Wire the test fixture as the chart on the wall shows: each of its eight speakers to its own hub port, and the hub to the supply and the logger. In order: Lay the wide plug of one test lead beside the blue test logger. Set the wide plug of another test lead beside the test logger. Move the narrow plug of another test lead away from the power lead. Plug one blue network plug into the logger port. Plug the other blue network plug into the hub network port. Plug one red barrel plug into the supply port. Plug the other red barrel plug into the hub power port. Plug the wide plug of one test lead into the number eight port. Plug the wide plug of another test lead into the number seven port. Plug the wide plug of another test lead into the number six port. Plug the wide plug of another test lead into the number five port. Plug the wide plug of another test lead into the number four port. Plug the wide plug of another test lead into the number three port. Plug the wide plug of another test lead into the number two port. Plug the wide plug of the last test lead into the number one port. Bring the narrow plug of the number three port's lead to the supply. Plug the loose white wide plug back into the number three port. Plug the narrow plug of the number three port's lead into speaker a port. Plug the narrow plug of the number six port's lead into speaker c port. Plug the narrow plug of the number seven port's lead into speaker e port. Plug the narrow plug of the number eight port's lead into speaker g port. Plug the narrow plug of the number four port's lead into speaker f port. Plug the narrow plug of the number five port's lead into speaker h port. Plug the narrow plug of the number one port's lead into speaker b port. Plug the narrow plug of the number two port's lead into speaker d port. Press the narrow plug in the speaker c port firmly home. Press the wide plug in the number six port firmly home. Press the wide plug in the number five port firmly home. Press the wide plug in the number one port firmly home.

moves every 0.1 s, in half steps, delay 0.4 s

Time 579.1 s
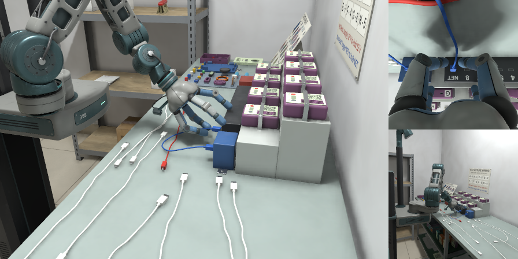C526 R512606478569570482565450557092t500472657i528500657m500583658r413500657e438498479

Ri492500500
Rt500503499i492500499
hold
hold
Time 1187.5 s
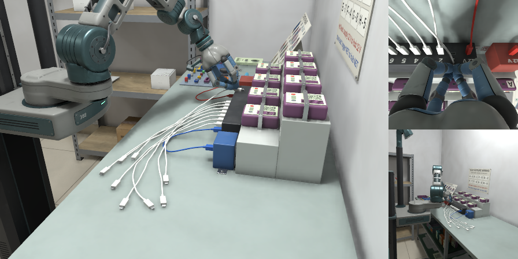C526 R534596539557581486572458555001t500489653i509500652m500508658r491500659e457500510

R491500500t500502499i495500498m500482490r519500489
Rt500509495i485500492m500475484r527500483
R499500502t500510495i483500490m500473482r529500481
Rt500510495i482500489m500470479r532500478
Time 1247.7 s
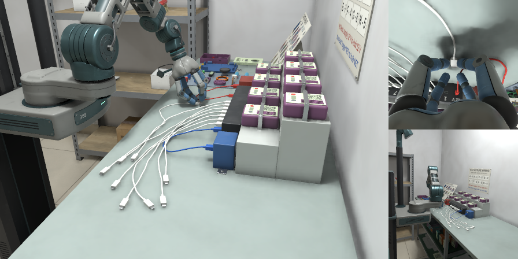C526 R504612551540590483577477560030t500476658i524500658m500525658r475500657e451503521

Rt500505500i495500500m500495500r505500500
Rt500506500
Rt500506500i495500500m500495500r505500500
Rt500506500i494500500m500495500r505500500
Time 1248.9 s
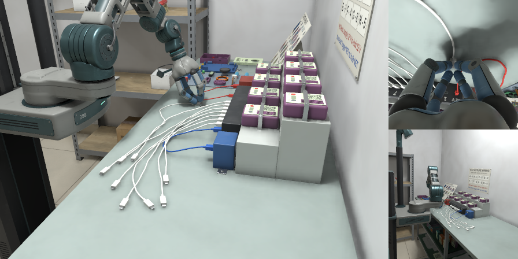C526 R504612551540590484577477560011t500484659i516500659m500513658r486500658e451503521

Rt500507497i491500496m500491494r508500495
Rt500510495i486500493m500487491r513500492
Ri485500493m500487492
Rr513500493
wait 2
R500498500
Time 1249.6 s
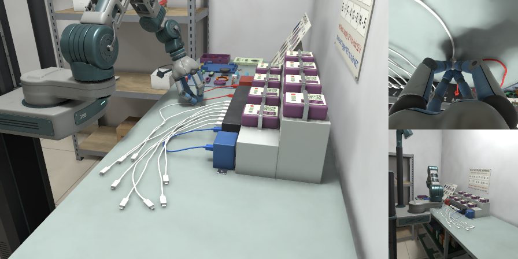C526 R504612551540590484577477560007t500483658i516500658m500509657r490500657e451503521

R500494500
R501484498
R501470498
R509452496501502503500
R522436493502502505500
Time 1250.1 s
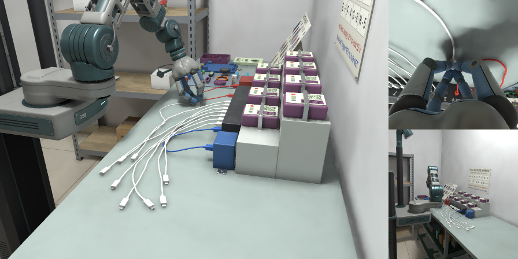C526 R504612551540590484577477560007t500483658i516500658m500509657r490500657e451502521

R539426484504502509500t500509496i487500493m500489494r511500494
R555424476509504513500t500510495i485500492m500487493r512500493
R572434469512506520500
R585450465514506525500
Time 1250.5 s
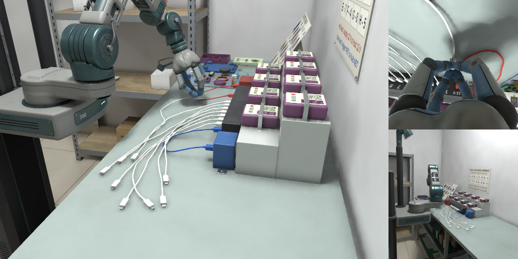C526 R505604551538591484578478559006t500484658i516500658m500509657r490500657e450500518

R592472464514506525500
R588492464512504520500
R573512472509502513500
R555526481t500507497i489500495m500491496r509500496
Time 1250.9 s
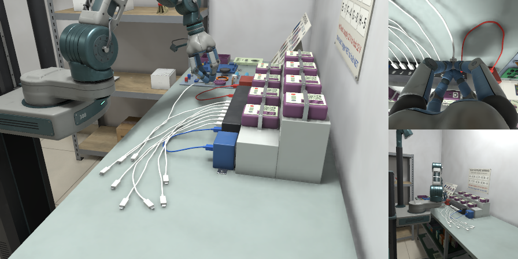C526 R519589545524597490582485555006t500484658i516500659m500509657r490500657e458495506

R535530489502500501500t500505498i492500496m500494497r505500497
R519526494
R508518497r506500497
R503514499
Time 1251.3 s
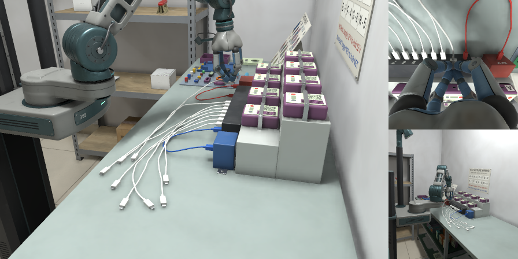C526 R534589539513599496585491552006t500484658i516500659m500509657r490500657e468499504

R500508500
R500506500
R500506500
Ri490500495m500493496r508500496
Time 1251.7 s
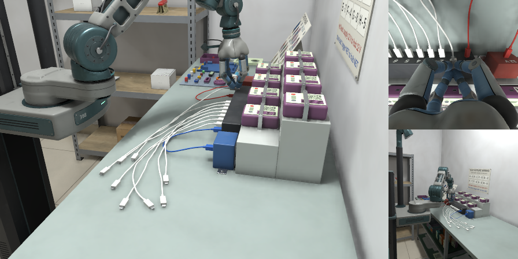C526 R538594538513599496585490552006t500485657i517500659m500509658r489500658e473503504

Rt500506497i489500495m500491495r509500495
Rt500507497i488500494m500490495r510500495
Rt500508496i487500493m500489494r511500494
Rt500497499i502500500
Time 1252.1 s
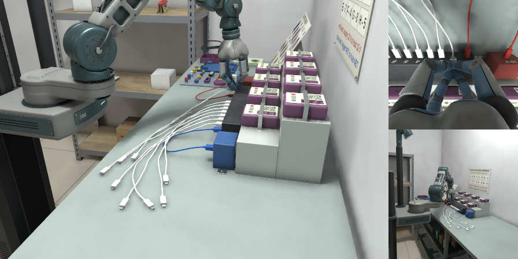C526 R538595538514599497585490552006t500484658i517500658m500509658r489500658e473503504

hold
Ri502500500
Rt500497499i502500500
Rt500497499i502500500
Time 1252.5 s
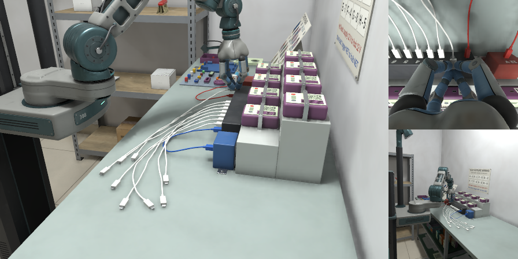C526 R538595538514599497585490552006t500484657i517500658m500509657r489500657e473503504

Rt500496500
Rt500494501
Rt500493502i502500500
Ri502500500
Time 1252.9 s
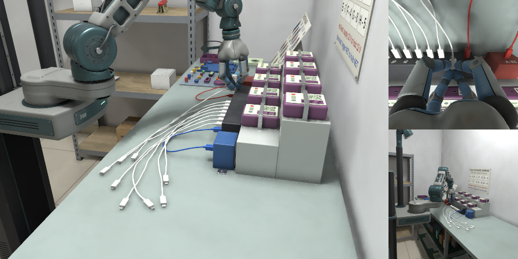C526 R538595538514599497585490552010t500480656i517500657m500509657r489500657e473503504

Ri502500500
Ri502500500
Ri502500500
Ri502500500
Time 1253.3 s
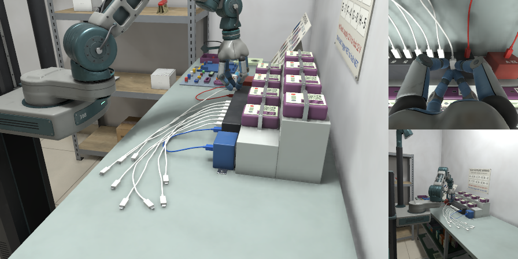C526 R538595538514599497585490552017t500473658i518500657m500509657r489500657e473503504

Ri503500500
Ri504500501
Ri503500500
R498502499499500497500i503500500
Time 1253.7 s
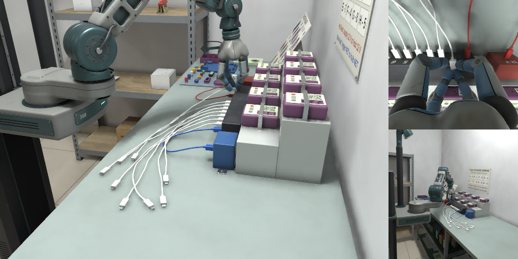C526 R538595538514599497585490552018t500472658i521500657m500509657r489500657e473503504

R497502501498500490500
R495504502496500482500i503500500
R495504502494500472500i503500500
R492506503490500466500i503500500
R492506503490500463500i504500500e460498513
R492506503490500466500i503500501
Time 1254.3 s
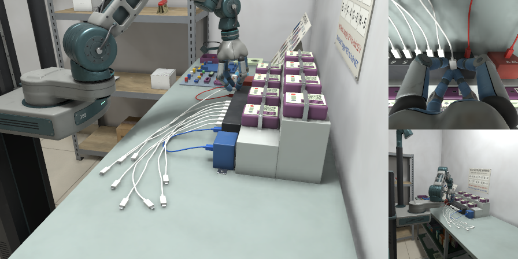C526 R538595538517599496584488552018t500472658i525500657m500509657r489500657e471503504

R493506501492500467500
R495506502494500472500
R496504500494500481500
R498502499496500491500
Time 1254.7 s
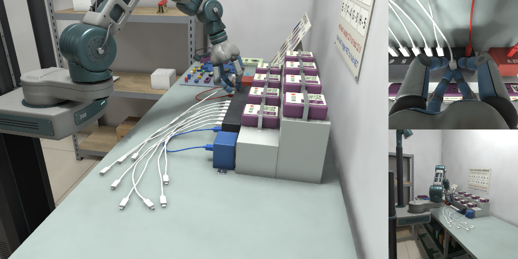C526 R537596538542590490579470553018t500472658i529500657m500509657r489500657e462500507

R499502502
hold
hold
Rt500506499i494500499m500497500r505500500
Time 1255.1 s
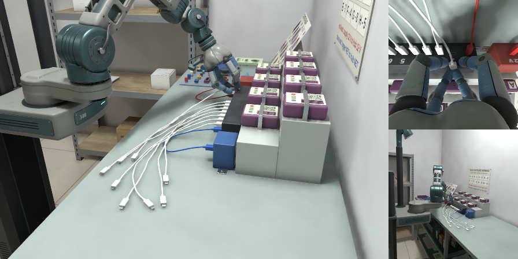C526 R536596538556582487573459555018t500472658i530500658m500509657r489500657e459501510

Rr504500500
Rt500506500i495500500r500500499
R502502501t500498500i496500500
Ri496500500
